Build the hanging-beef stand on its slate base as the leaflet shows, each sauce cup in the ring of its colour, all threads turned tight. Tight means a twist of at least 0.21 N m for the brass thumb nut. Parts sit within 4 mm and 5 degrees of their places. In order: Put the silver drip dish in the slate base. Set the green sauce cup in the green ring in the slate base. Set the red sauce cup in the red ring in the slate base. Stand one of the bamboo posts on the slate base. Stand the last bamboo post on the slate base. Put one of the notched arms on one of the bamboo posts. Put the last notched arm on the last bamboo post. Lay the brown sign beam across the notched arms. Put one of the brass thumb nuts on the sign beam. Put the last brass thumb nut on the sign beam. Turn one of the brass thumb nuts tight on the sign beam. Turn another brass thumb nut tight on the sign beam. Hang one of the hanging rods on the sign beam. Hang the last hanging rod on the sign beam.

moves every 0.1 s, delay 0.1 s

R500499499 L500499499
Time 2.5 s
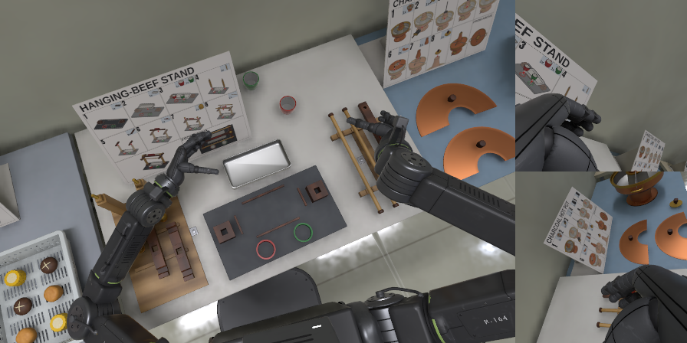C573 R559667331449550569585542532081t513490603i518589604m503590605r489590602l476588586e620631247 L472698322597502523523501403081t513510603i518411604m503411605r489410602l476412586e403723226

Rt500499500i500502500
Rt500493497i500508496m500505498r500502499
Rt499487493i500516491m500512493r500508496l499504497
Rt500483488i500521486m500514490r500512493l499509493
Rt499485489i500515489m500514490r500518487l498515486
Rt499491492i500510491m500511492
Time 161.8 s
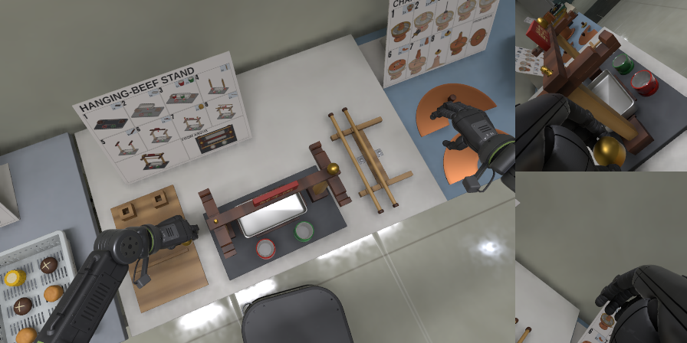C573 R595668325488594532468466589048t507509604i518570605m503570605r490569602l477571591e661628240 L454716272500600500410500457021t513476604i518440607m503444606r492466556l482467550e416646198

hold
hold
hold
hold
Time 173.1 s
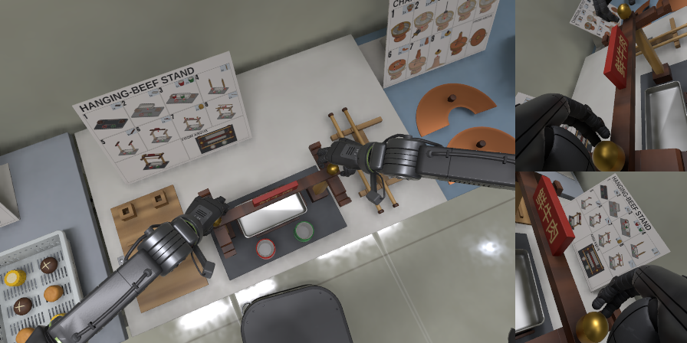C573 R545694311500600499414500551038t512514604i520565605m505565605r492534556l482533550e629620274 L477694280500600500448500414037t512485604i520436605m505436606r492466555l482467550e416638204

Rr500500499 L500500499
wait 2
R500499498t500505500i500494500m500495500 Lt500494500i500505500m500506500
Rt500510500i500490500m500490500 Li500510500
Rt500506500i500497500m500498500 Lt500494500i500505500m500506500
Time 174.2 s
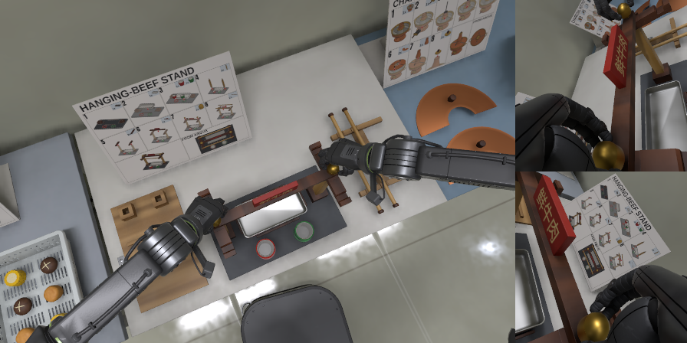C573 R545694311500600499414500551025t512520605i520558606m505558605r492533555l482533550e629620274 L477694280500600500448500414025t513480605i520443605m506442606r492466555l482467550e416638204

R500500499500503500500l501500498 L501499498500504500500l501500498
R500499499500509500500t501517495i499491498m500491497r500500498l501500498 L501499498500511501500t501484496i499509498m499508498r500500498l501500498
R501500498500519500500t501518495r500500498 L500499499500524501500r500500498
R501500498500531500500i498491498r500500498l500500498 L500499499500540500500t501483495m500508497r500500498l500500498
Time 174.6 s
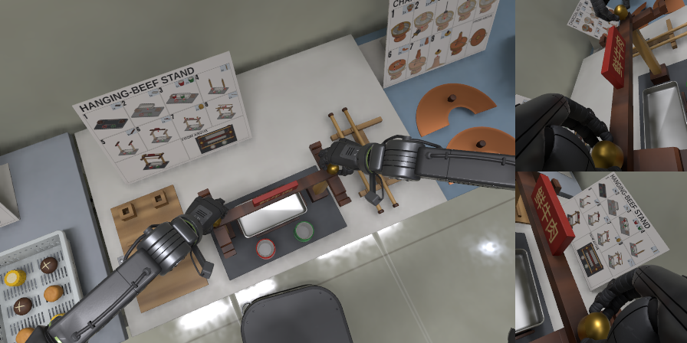C573 R545694311500600499417501556022t512522604i520556605m505557605r492533552l483533547e629621274 L477694280500600500443499418022t513478604i520444605m505443605r492466552l483467547e416638205

R500500499500540500500t503519494m499490497r500500498l500500498 L500499500500552500500i498509497r500500498l500500498
R500499500501545500500t503520493i498490497r500500498e486509509 L500499500500560499500t501481494i498510497m500509497r500500498
R500499501501547500500t504521493m499489496r500500498l500501498 L501499500500563499500t501479493i498511496m500510496r500500498l500500498
R500499500501548500500t503521493i499489497r500501498 L502499500500564498500r500499498
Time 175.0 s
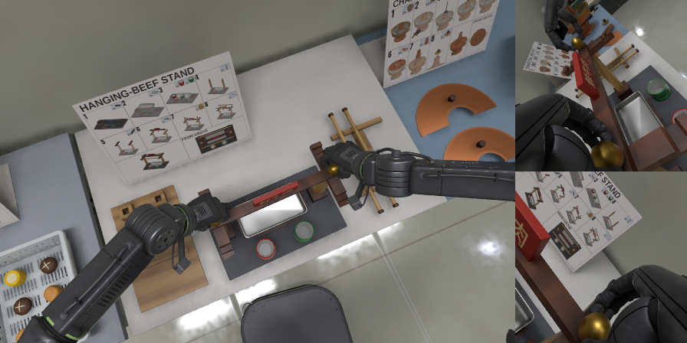C573 R545694311500600499442501582022t512522604i520556605m505557605r492533550l482533545e628623276 L476694280498600499412498453021t513478604i520444605m504443605r492467550l482467545e418639209

R500499499501548500500e468503515 L502499499500564498500l500499499e524497545
R500499498501548500500l500501499e460492516 L502499499500564498500e528482550
R500499498501540500500t502520493i498490497r500501499e462486513 L501498499500553499500e527475545
R501499499501526499500t502519494i498491497m500490496 L500498499500534500500t500479493i499511497r500499499l500499499
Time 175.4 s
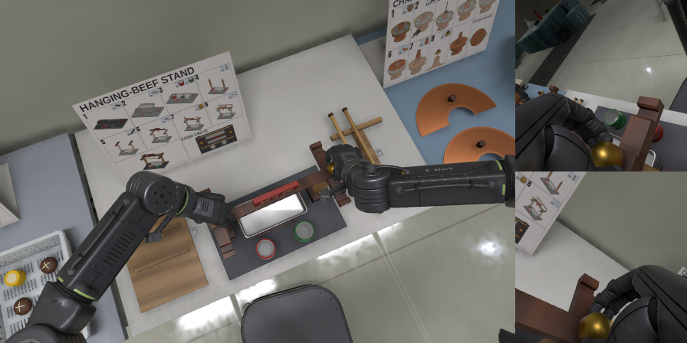C573 R545694311499600499492501600021t513522604i521555605m504557605r492534548l482534543e619624280 L477694280500600500403500523021t514478604i520445605m504444605r492466548l482466544e424639222

R501499499t502518494 L500498499
Rm500491497r499501499
Rt502518495
Lt499480494m501509497r499499499
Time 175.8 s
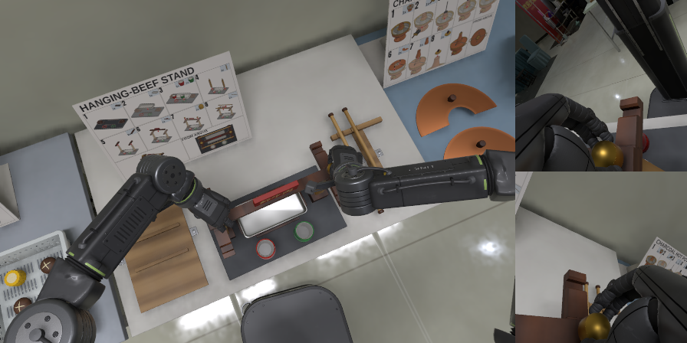C573 R545694311500600500514500599022t512522604i520555605m505557605r492535547l482535543e612621282 L477694280500600500413500550021t513478604i520445605m504444605r492465548l482465543e429634229

R501499499500499500500t502514496i499493498m500493497r500501500 Lt499485496i498508498m501507498
R501499499500496500500t501505499i500498499m500497499r501500500e501495499 L501498499500497500500t500495499i499503499m500502499r500499500
R501499499500491500500t500499500i500501500m500501500e504493498 L501499498500490500500t501500500i500499500m499500500r501501501e497493497
R501499499500476500500t500499500i500501500r500499500 L500499498500473500500t501501500i500499500m499499500
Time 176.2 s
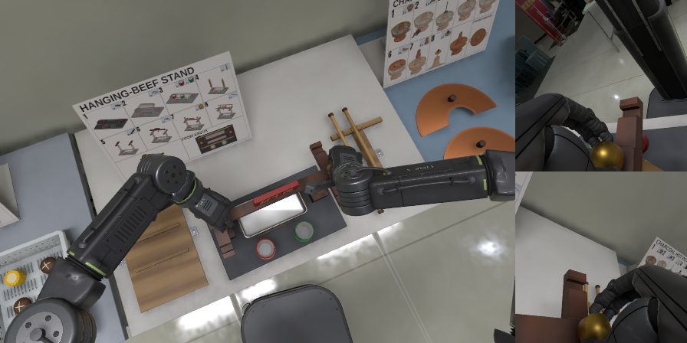C573 R545694311500600500512500599023t513521604i521556605m504557605r492536547l482535543e613620281 L477694281500600500413500549023t513479604i520444605m505443605r492464547l482465543e428634228

R501499499500461500500t500498500i500502500m500502500e528493489 L500499499500455501500t501501500i500498500m500498500
R501500498500450501500i500503500m500503500 L500499498500443500500t500502500i500498500
R501499498500445501500t499494500i500506500m500506500r500500501l500500501 L500499499500437500500t500506500i500494500m500495500r500500501l500500501e476491461
R501499498500443501500m500504500r500499503l501498502e533504485 L500499499501435499500t500506500m500494500r499501503l501502502
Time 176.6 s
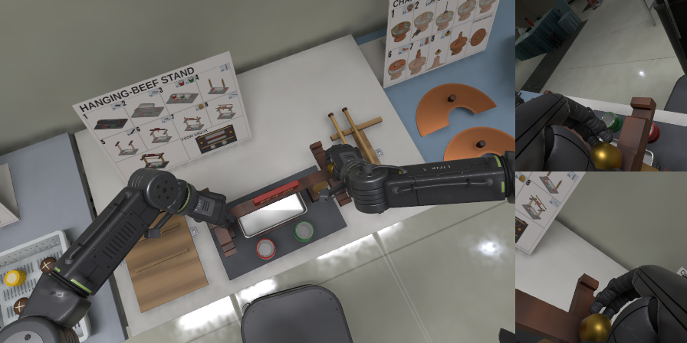C573 R545694311500600499478501598027t513519604i521558605m504559605r492535547l482535543e619618279 L477694280498600500401498512027t513481605i520442605m505440605r492465548l482465543e423632221

R501499499500442501500t500496500m501503500r500501504l500498504e525506488 L500499499501434499500t500504500m500496500l500501504
R501500500500444501500t500499500r500499505l500499503e519507491 L502499498501436499500t500501500m501499500l500501503
R501498501501447502500l500500502 L503498498501440498500r500499504e494493484
R500497502501447502500t500501500i499501500r500500502l500500501e506519499 L504498498502441498500l500500501
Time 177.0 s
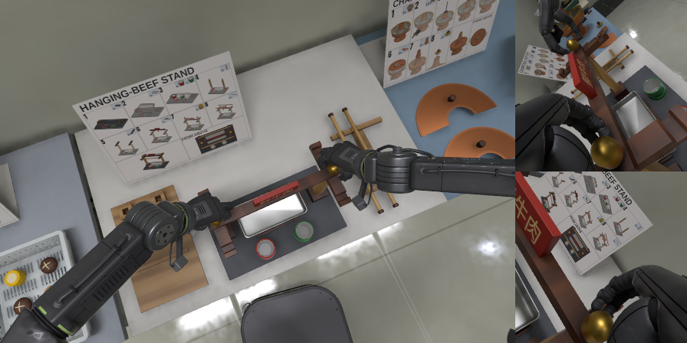C573 R545695310502600498420503559036t512514604i520563605m505564605r492534552l482533546e629620275 L476694280497600498424497435037t513486605i520437605m505436605r492466551l482467547e418626209

R500497502501446503500r500500502l500500501 L502498499503438499500l500500501
R499498501500443503500l500500501 L502498500503435500500r500500502l500500501
R500498499500442503500r500500502l500500501 L501497502503434500500l500500501
R499498499500441503500l500500501e473524514 L501497502503433500500l500500501e517508538
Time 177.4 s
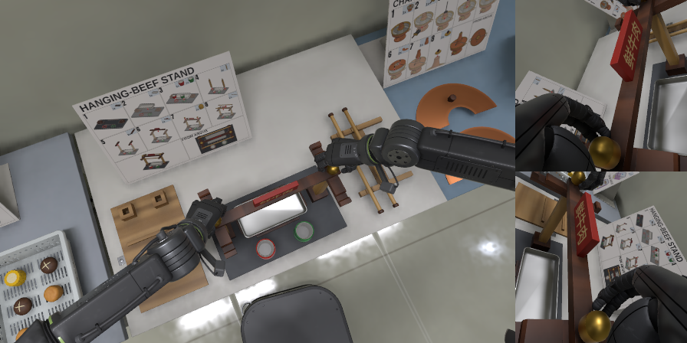C573 R546694311503600500401503511036t512515604i520564605m505564605r492534554l482533547e629627275 L477695279499600497473497404036t513485605i520437605m506436605r492465554l482467548e417629209

R499498498499441503500l500500501 L501498501503433500500r500501501l500500501
R499499498499442502500l501500502e456509518 L502498500502434501500l501500502e545452564
R499499498499442501500e450501518 L501499499501435502500e565423570
R500499498500451501500e453493515 L496496500501444504500e567419558
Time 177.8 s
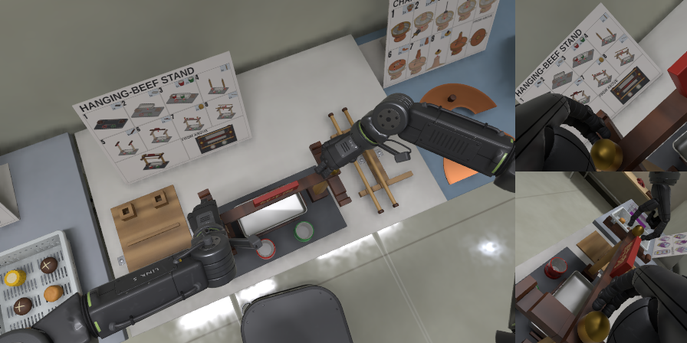C573 R545694311500600500419500442036t512515604i519564605m505564605r492534555l482533549e616633281 L479695280503600499552497414036t513485605i520437605m506436605r492466556l482467549e429621229

R501499499500464500500e461486511 L493495500501457504500e554446537
R500498498501478500500 L495495499501473503500e533471520
R499498498 L497497498500486502500
hold
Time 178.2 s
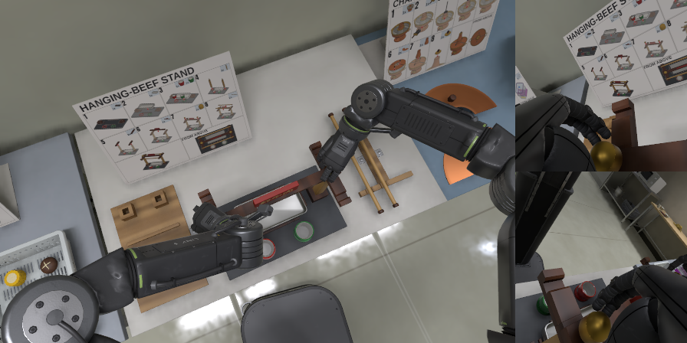C573 R546694311499600499446499416036t512515604i519564605m505564605r492534555l482533550e607630284 L477694281501600501583500444036t513485605i520437605m506436605r492466556l482467550e441608237

hold
hold
hold
hold
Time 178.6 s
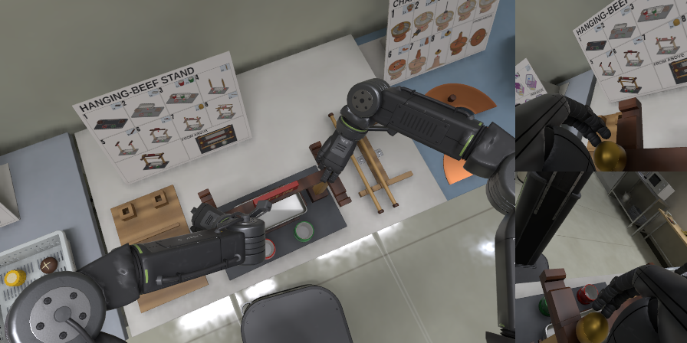C573 R545694311499600500449499414036t512515604i519564605m505564605r492534555l482533550e606630284 L477694280500600500586500449036t513485605i520437605m506436605r492466556l482467550e443607238

Rt500501500m500499500 Lt500498500i500501500m500502500
Rt500505500i500496500m500495500 Lt500495500i500505500m500505500
Lt500495500m500505500
Rt500505500i500496500m500495500 Lt500495500i500505500m500505500
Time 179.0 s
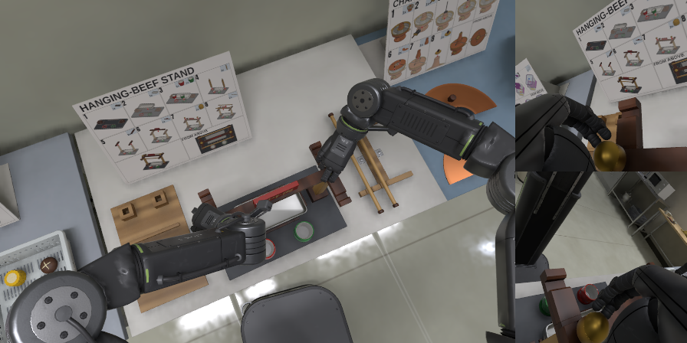C573 R545694311499600500449499414029t512518604i519561605m505560605r492534555l482533550e606630284 L477694280500600500586500449029t513482605i520440605m506440605r492466556l482467550e443607238

Rt500504500i500496500m500495500 Lt500495500i500505500m500505500
Rt500504500i500496500m500496500 Lt499500500i500502500m500502500
Rt500499500i500496500m500499500 Lt500493498i499503499m500503499r500500499l500500499
Rt501505499i500499500m500498499 Lt501487496i499505498m499505497r500500497l500500498
Rt501514497i500496499m500494498r500500498l500500498 Lt501482495i499507498m499506497
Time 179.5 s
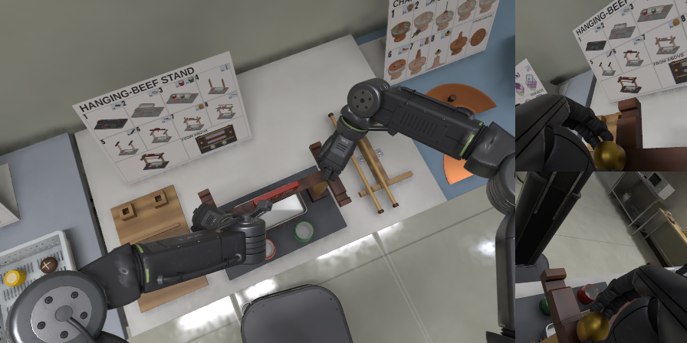C573 R545694311499600500449499414025t512520605i520558605m505557606r492534555l482533550e606630284 L477694280500600500586500449025t513481605i520443605m506443605r492466556l482467550e443607238

Rt502520494i499494498m499491497 Ll500500498
Rt501516495m499493497r500500497 Lt501484496i499509498m500508498r500500498l500500498
R501499498500505500500t502516496i499492498m500491497l500500498 L500499498500506500500r500500498e501495498
R500499498500512500500t502515496r500500498e507496498 L500499498500514500500t501484495m500509497r500500498l500500498
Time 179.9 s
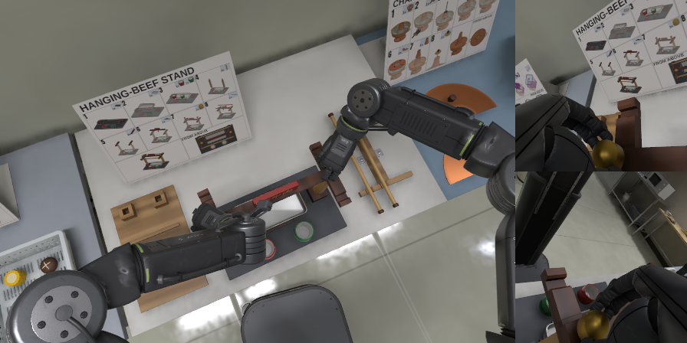C573 R545694311499600500449499414022t512522604i519558605m505556605r492534553l482533548e606630284 L477694281500600500586500449022t513478604i520443605m505443605r492466552l482467547e443607238

R501499498500526500500r500500498l501500498 L500499498500529500500t501483495r500500498
R500499499500540500500r500500498l501501498 L500499499500545500500t501482495r500500498l500499498
R501499498500550500500t502518495i499492498m499491497r500500498e538490488 L500499498500557500500r500500498e454517460
R500499498500556500500t503520494i499491498m499490497r500500498l500500498 L501499498500564500500t501479493i498510497m500509496r500499498l500499498e443535448
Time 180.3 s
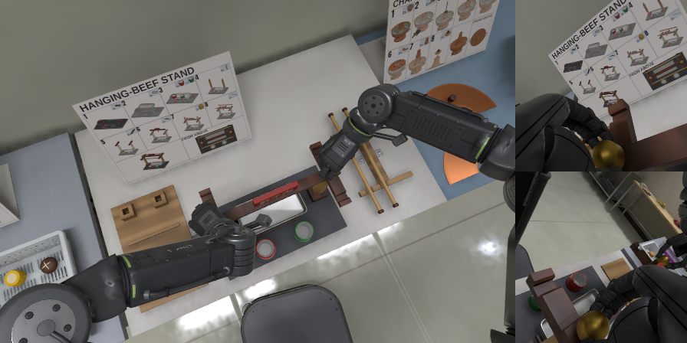C573 R545694311500600500421500439022t512522604i520557605m506556605r492534550l483534545e615627282 L477694281500600499556500417022t513478604i520444605m505444605r492467550l482466545e436606231

R500499498500558500500t503522493i499490497m499489496r500500498l500500498 L500499498500566500500m500510496e442546441
R500499498500559501500e529480485 L498500498501567499500e453545442
R500499499500556501500t503521493i498490497r499501498l500501499e520477487 L497499499501564499500r499499499l500499499e467537452
R500499499500552502500m500490496 L498499499501560499500e481522468
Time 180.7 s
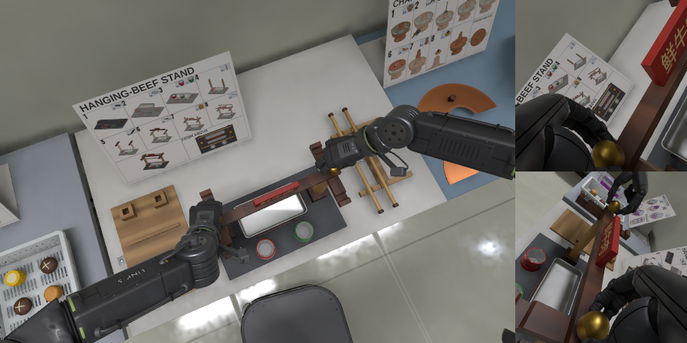C573 R545694311502600500400502499021t512522604i520557605m505556605r492534548l482534543e625620277 L477694280499600498486498401022t513478604i520444605m505444605r492465548l482465543e420619214

R499499499500548502500e483450496 L498499500502555499500
R500499498500541502500t504520494i499491498r500501499l500501499e473448497 L499499501502547498500e497501496
R500499496499534501500e484470498 L498499502502540498500m500509497r500499499
R500499496499530501500e502501499 L499499501501535498500
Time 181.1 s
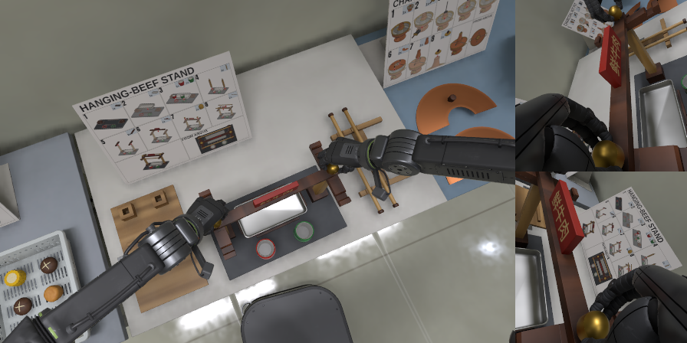C573 R545694312501600500410501543021t513522604i520557605m506555605r491535547l482535543e622608276 L477694280499600499440498420022t513478604i520444605m505444605r491465548l482464543e418621210

R499499497500532501500t503519494m499491497r500501500e515525501 L500499501501537499500
R500499499501541500500t503518494i498492498m499492497e514536504 L502499500500546499500
R501499501501550500500t503518495 L502499500500556499500
R501499502501556500500t503517495 L502499499500563499500
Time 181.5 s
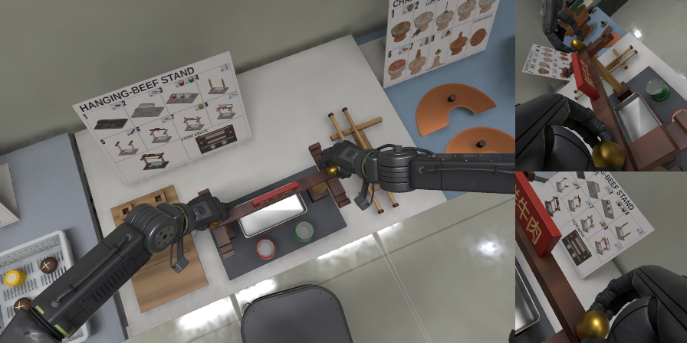C573 R545694311501600498438502578021t513522604i520557605m505555605r492536547l482535542e624614276 L476694280498600499408498462022t513478604i520444605m505444605r491464547l482464543e419625214

R500499501501559501500t502518495 L501499499500567498500
R500499500501559500500e464509516 L501499499500568498500t500480494e528511545
R500499498501554500500e458499515 L502498499500561499500e531500544
R501499498501537499500 L502498499500542499500
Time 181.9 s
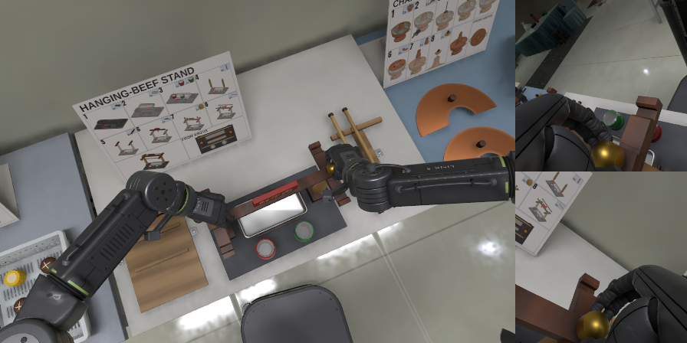C573 R545694311499600499497501600022t513522604i519557605m505555605r492536547l482535542e615618280 L477694280500600500406500533022t513478604i520444605m505444605r491464547l482464543e426630226

R501499498501520499500 L501498499500523500500
Lt500481494i499509498m500508497
Lt500482494
hold
